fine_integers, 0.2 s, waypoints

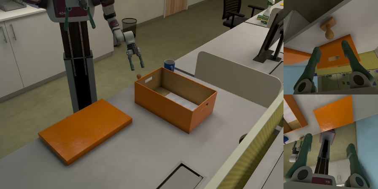R 525 33 1304, 0 0 -100, 0 -100 0, 100. L 175 378 875, 55 17 -82, -30 95 -1, 62. Camera 1595 25 1683, -79 21 -58, 25 97 2
52548,3350,130405,31415,-16,-4,10000,17467,37828,87491,-3890,25058,1112,6200

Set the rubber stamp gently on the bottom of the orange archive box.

52635,3466,130367,31414,-12,-3,10000,17032,37804,87179,-4043,25024,1219,6200
